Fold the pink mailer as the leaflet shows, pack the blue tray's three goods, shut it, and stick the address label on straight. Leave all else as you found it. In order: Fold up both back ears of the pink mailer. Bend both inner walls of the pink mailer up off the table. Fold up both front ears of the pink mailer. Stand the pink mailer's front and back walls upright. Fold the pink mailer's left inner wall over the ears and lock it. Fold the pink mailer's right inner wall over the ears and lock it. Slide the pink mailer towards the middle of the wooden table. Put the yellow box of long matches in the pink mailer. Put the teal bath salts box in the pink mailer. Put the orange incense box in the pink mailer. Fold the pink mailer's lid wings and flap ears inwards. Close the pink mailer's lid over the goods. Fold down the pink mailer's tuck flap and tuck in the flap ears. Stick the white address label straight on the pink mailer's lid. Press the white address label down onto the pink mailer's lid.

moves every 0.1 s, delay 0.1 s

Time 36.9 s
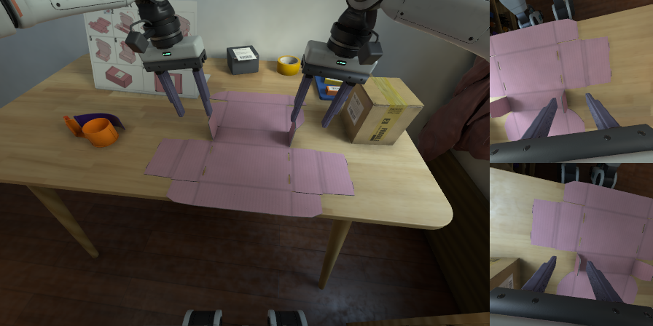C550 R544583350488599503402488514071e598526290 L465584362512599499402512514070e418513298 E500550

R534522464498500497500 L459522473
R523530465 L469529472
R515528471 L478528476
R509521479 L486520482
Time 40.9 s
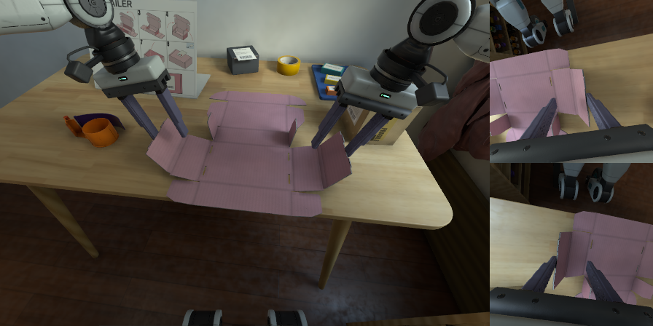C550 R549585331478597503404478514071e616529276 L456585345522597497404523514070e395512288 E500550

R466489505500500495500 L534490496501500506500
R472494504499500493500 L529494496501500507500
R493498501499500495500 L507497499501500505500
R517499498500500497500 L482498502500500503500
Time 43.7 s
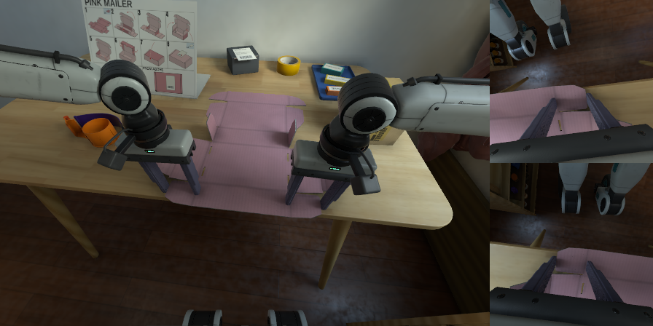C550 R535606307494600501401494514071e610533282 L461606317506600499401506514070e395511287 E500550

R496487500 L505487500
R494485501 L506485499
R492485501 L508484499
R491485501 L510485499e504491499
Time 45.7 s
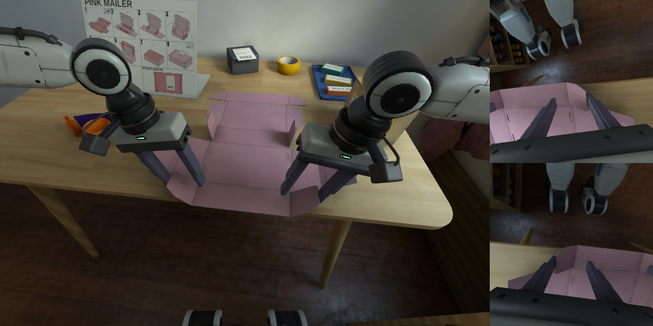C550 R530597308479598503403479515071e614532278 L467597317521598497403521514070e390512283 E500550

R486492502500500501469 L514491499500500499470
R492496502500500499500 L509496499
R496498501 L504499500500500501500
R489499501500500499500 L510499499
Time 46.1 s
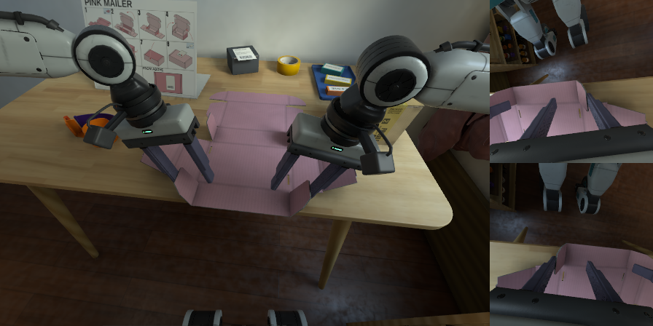C550 R525594308477597504404477514071e611530281 L472594316523597496404524514062e392510284 E500550

R480499502500500500500 L519499498
R478502503500500503500 L522502497500500497500
R480505503501500506500 L521505497500500494500
R482509502501500507500 L519509498499500493500
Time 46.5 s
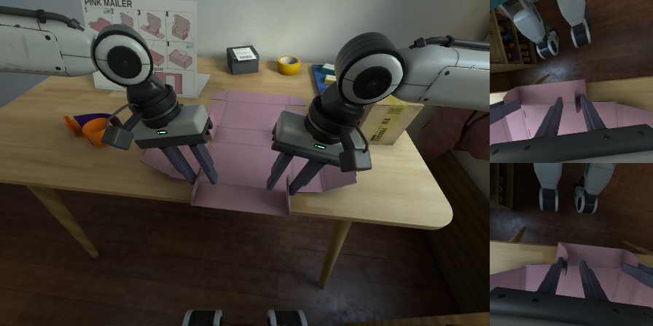C550 R518594309476597503404476514040e606530285 L479594315524597496404524514040e396510287 E500550

R484512501501500507500 L516512498499500493500
R488515501501500507500 L512514499499500493500e497510502
R492515501501500507500 L508515499499500493500
R496512501 L504512499
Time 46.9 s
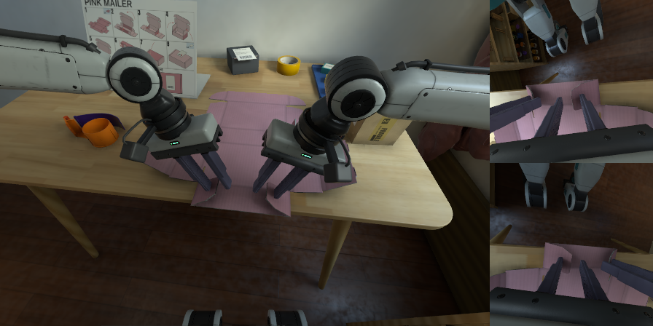C550 R511599310467594505407466514040e606535286 L486598314534594495407534514040e397514289 E500550

L501507499
R504490500500500498500 L498498500500500501500
R511475499499500495500e500481499 L495489500500500502500e500499499
R520465498499500492500e501473498 L493481501501500503500e499488495
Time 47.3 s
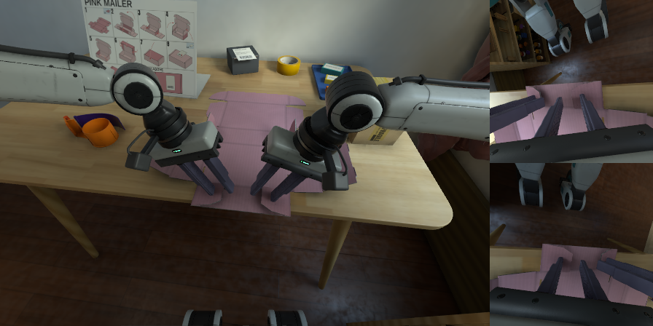C550 R511600310464593505408464514040e607537285 L486601314536593494408537514040e396516289 E500550

R526464497499499489540 L491478501501500504500e499483493
R527470497499498489540 L489476501501500505500e500484493
R525478497499494490540 L485477502500500506540e500485493
R519486498502481492540 L480477505501500510540
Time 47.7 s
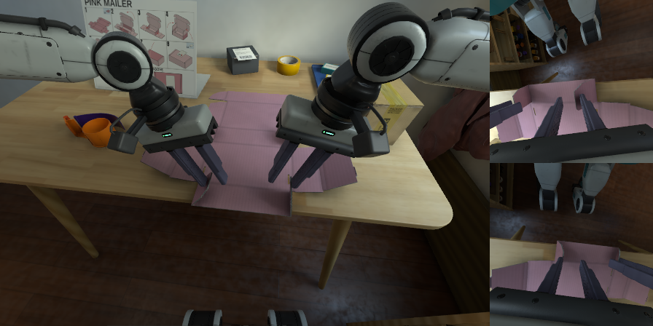C550 R521585309478597504403477513040e607526284 L482592314531595496406531514040e395510287 E500550

R513491499504468495531 L479478508502500513540
R510492500504463497500 L494485516502500513540
R509492500504462498500 L511493524501500512540
R510493501505461498500 L522500526501500512540
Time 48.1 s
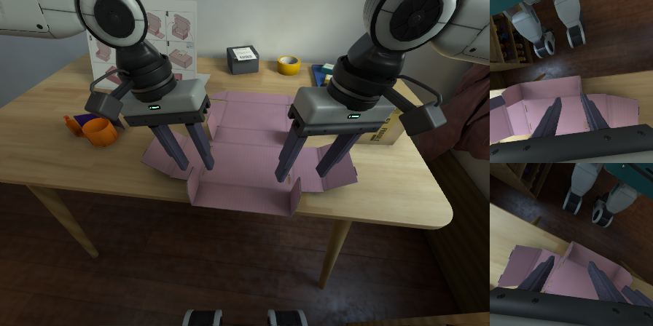C550 R528580308485599501405486472080e608524283 L476583319515599498402515514057e400503286 E500550

R510493501505461497500e502497498 L525504524501500511540
R508494500505462497500 L525511520501500507540
R506495500505462497500 L525518517501500503540
R505498500505461497500 L524523514501500501531e529511511
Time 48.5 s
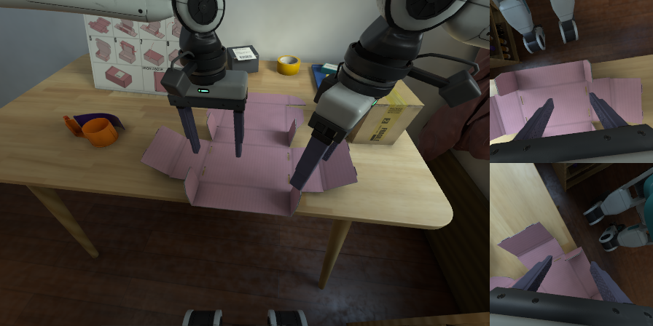C550 R531577308488599500436493423090e609524282 L486585329499600499401500515095e422502295 E500550

R503500500505463498500 L523525510e525512509
R498507499503475499500 L520524508e520513508
R493515498501488499500 L517522507
R487522497 L514517505
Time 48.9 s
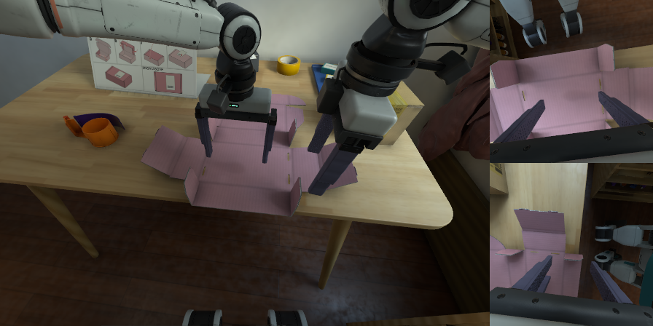C550 R532578308491600501484500401090e608526284 L497596334498600499401498515126e436510300 E500550

R485523497 L510512504
R490514498 L505506502
R497505499
L500500500
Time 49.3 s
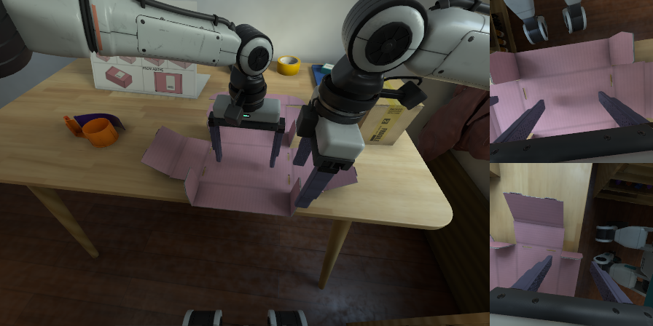C550 R527586307492600501485500401090e605529286 L501601335498600500401498515126e439512301 E500550

hold
R500502501 L500502500
R501512502 L500511501
R501524504500499500500 L500520501
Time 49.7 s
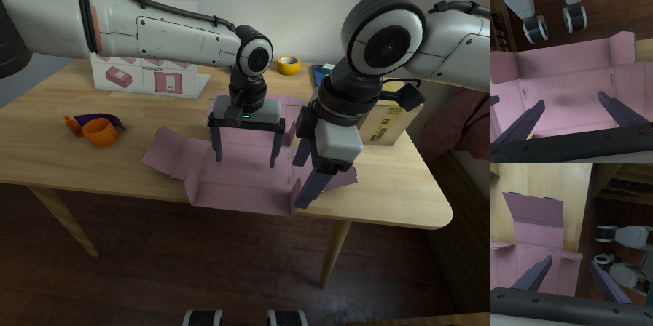C550 R527586307491600501485500401090e605529286 L501601335499600500401499515126e439512301 E500550

R501529505 L500522501
R501526504 L500519501
R501516503 L499517500500499501500
L499517500
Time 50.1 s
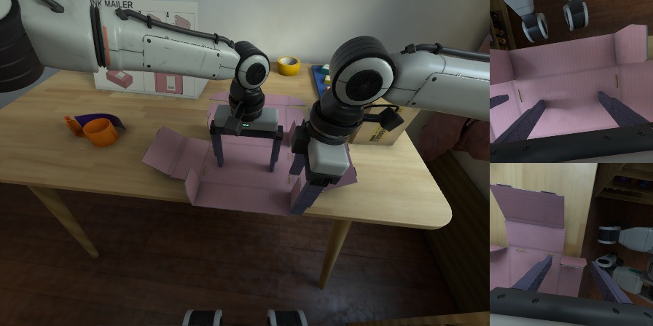C550 R528597309492600501486500401090e606535287 L502607336500600500401500515126e439516303 E500550

R501501505
R501498507
R501493510
R501488512
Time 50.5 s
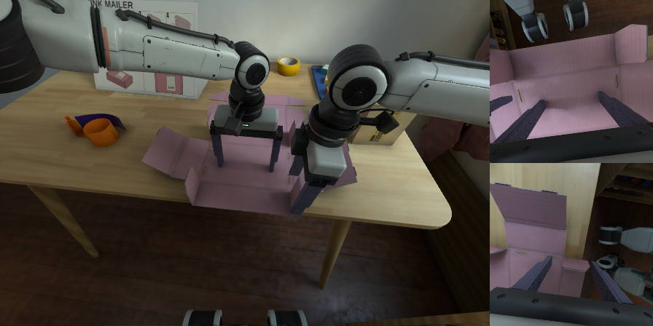C550 R528598311491600501486500401090e606536287 L501607336500600500401500515126e438516303 E500550

R502486516e498489501
R502487519 Le505504501
R503489522
R503492525
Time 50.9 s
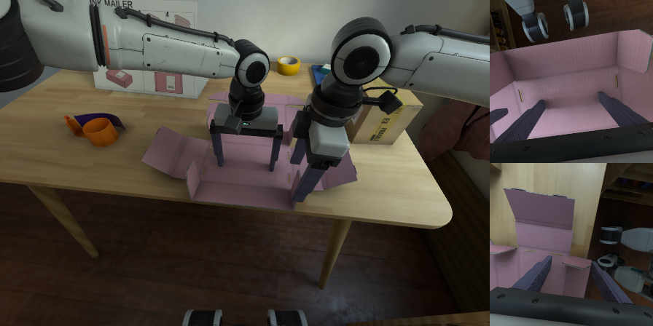C550 R529593315491600500486499401091e604532288 L502606336500600500401500514126e439516303 E500550

R504496527
R504501529
R504506528
R504511527
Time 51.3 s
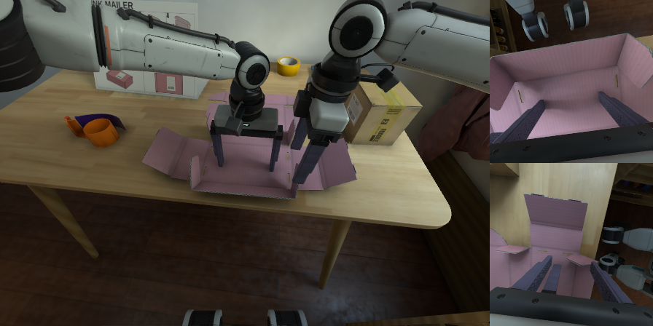C550 R530589324491600499486497401091e602531290 L502607337500600501401500514126e439516303 E500550

R504515524
R504519521
R504520516
R503521511
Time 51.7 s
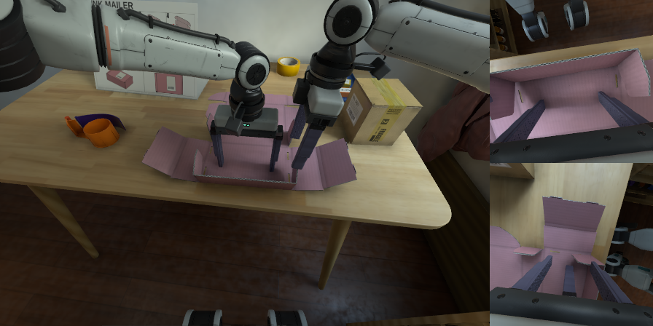C550 R531589334490600499486498401090e599532292 L502607336500600501401500514126e439516303 E500550

R502519505
R501516500
R500505493
R500493491501500499537
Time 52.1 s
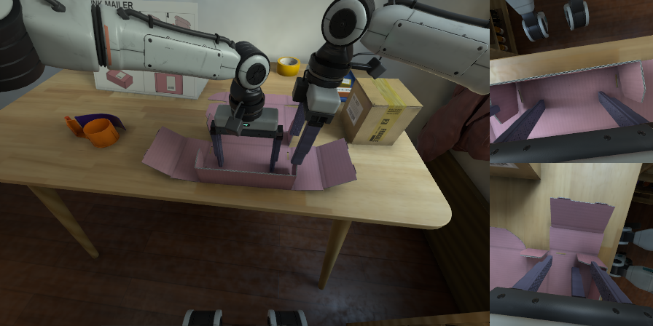C550 R532590337490600500485499401089e598532292 L502607336500600501401500514126e439516303 E500550

R501487504502500499500
R503485522
R505493540
R506504551
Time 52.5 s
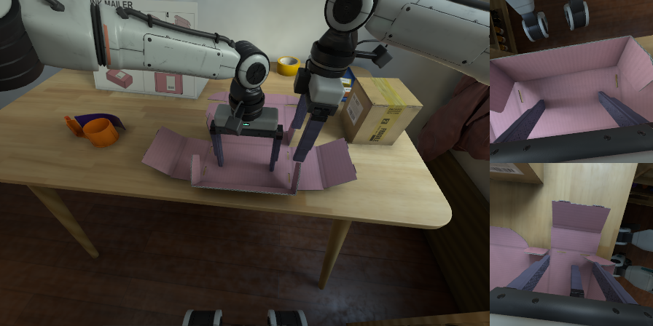C550 R532585338491600501486500401112e597530292 L502606336500600501401500514126e439516303 E500550

R505519540e479504510
R503531522e492510504
R501533509e501513500
R500529502
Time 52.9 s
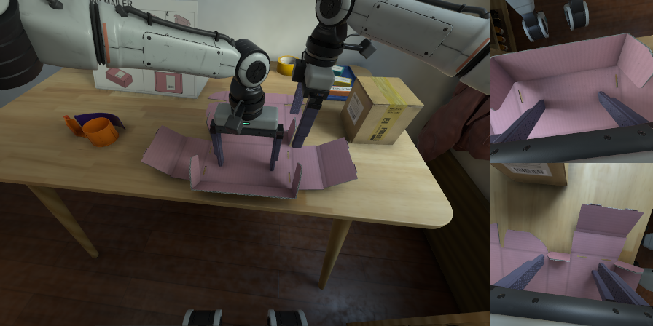C550 R535591354491600501486500401126e589532296 L502607336500600500401500514126e439516302 E500550

R500518500
R500507501
hold
hold
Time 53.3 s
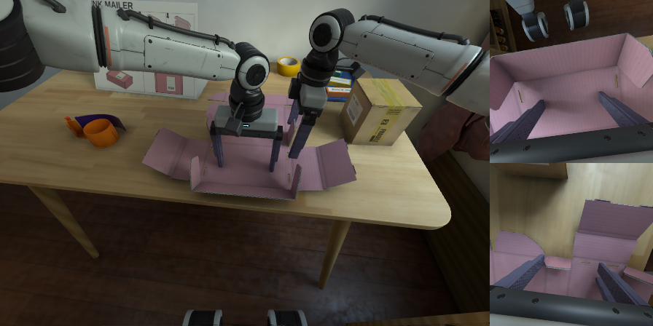C550 R534599354491600502486501401126e589536296 L502607336500600501401500514126e439516303 E500550

hold
hold
R501502502
R501503503
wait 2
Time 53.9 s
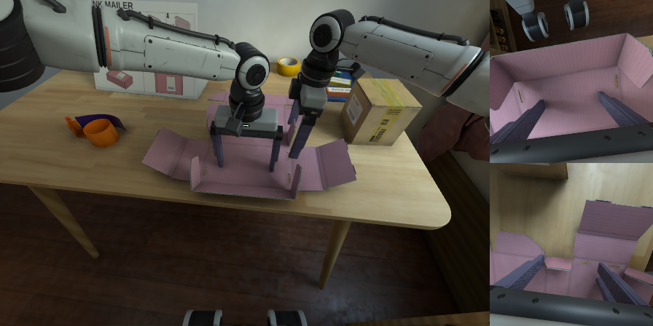C550 R535599354491600502486501401126e589536296 L502607336500600501401500514126e439516303 E500550

hold
R499501500500499500500
R499499498499498500500
R499494496
R499489492498500500500
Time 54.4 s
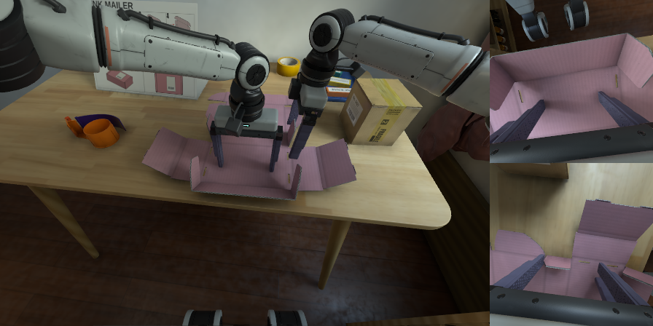C550 R534599354491600501487500401127e589536296 L502607336500600500401500514126e439516303 E500550

R499487487496500500500
R498486483494500501500
R498487479492500501500
R498489476490499501500
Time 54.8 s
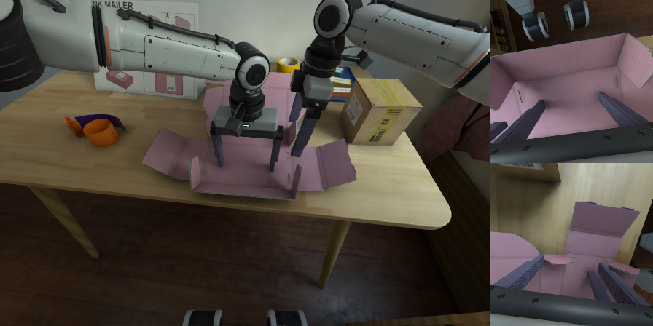C550 R534592348490599497487496401127e590533296 L502607336500600500401500514126e439516302 E500550

R498492475487499501500
R497497476486500501500
R497503477488500500500
R498508477491500500500
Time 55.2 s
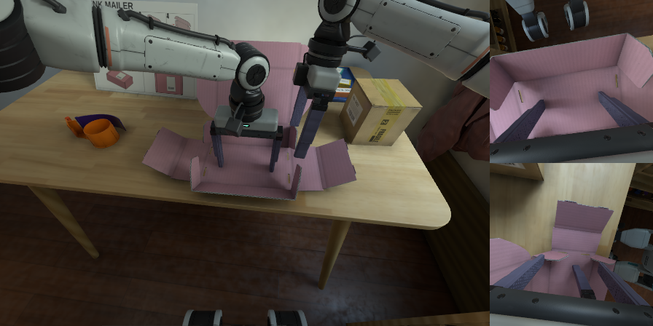C550 R532586340488598484487483402127e590532296 L502607336500600501401500514126e439516303 E500550

R499513478493499500500e505505498
R499517481495499500500e507505497
R499521484499500499500
R500524486503500499500
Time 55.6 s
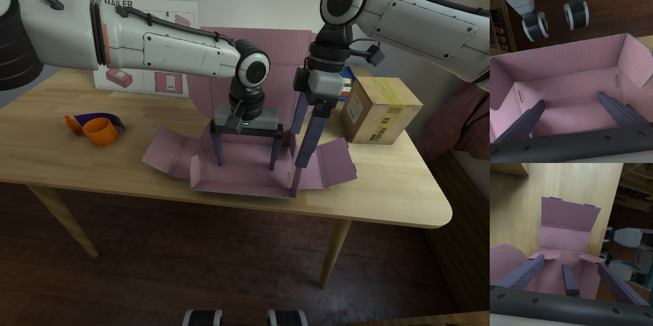C550 R531586332489598483488482402126e593531294 L502606337500600501401500514126e439516303 E500550

R501522490
R501517496496500500500
R501514500495500500500
hold
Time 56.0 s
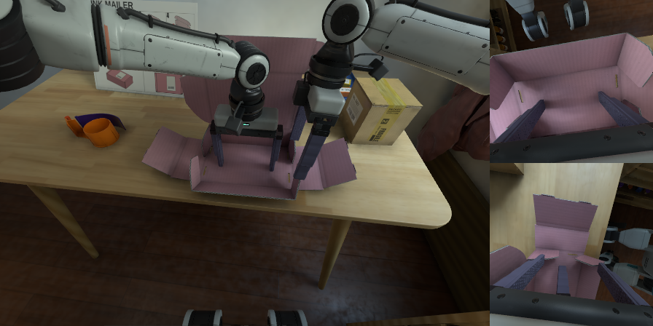C550 R531589329490599490487489401126e598532292 L502606337500600501401500514126e439516303 E500550

hold
R501515500496500500500
R501516501497500500487
R502516504496500500500
R502517508494500500472
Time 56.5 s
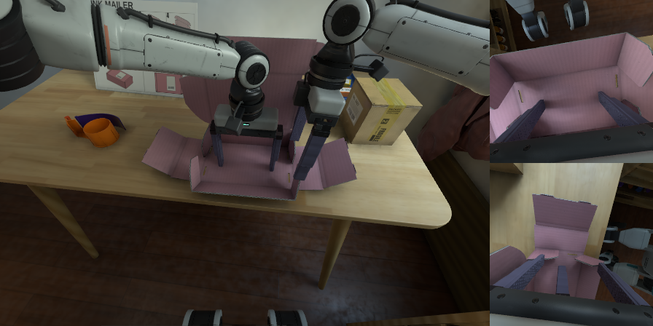C550 R531589329489599490487489401126e598533292 L502606337500600501401500514126e439516303 E500550

R502518511
R503521511495499499462
R502523509498499499500
R502523505500500499486
